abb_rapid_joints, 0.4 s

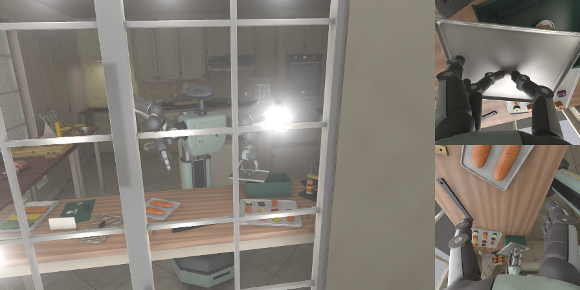R joints 5 132 3 119 -58 48 -31, 405 -380 256, 6 22 -97, -97 24 0, 126, tips 0 -75 145, 23 74 147, 0 74 147, -23 74 147. L joints 124 19 -117 101 -69 28 31, 516 82 142, -1 0 -100, 75 66 0, 9, tips 0 15 144, 23 -79 145, 0 -12 146, -23 -78 145. Torso joints 689. Base. Camera 1885 -818 784, -86 43 -28, 46 89 -3
T_ROB_R: MoveAbsJ [5.4,132.4,2.7,119.3,-58.4,48.1,-31.3], vmax, fine, tool0;
T_ROB_R: g_MoveTo 126.1;
T_ROB_R: Set_thumb [0.0,-75.3,145.1];
T_ROB_R: Set_index [23.0,73.6,146.7];
T_ROB_R: Set_middle [0.0,73.6,146.7];
T_ROB_R: Set_ring [-23.0,73.6,146.7];
T_ROB_L: MoveAbsJ [123.5,18.8,-116.8,101.2,-69.3,28.4,31.0], vmax, fine, tool0;
T_ROB_L: g_MoveTo 9.1;
T_ROB_L: Set_thumb [0.0,14.8,144.3];
T_ROB_L: Set_index [23.0,-79.3,144.9];
T_ROB_L: Set_middle [0.0,-12.1,146.2];
T_ROB_L: Set_ring [-23.0,-78.0,145.1];
Set_torso [689.3];
Set_base [0.0,0.0,0.0];

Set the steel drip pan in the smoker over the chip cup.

T_ROB_R: MoveAbsJ [5.5,132.4,2.7,119.3,-58.4,48.1,-31.4], vmax, fine, tool0;
T_ROB_L: MoveAbsJ [123.9,25.3,-120.1,99.8,-71.2,27.4,38.5], vmax, fine, tool0;
T_ROB_L: g_MoveTo 0.0;
T_ROB_L: Set_thumb [0.0,-6.6,133.3];
T_ROB_L: Set_index [23.0,-80.0,144.4];
T_ROB_L: Set_middle [0.0,20.9,127.2];
T_ROB_L: Set_ring [-23.0,-78.5,144.7];
